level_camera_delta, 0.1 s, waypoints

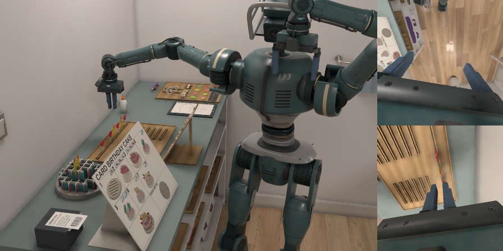R -356 831 2033, 1 100 1, -97 0 23, 13. L 313 461 1381, 0 100 0, 85 0 -53, 110. Base. Camera 1001, 0 42 91, 100 1 0

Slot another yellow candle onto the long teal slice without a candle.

R501553500500501500500 L500500500 B500500500
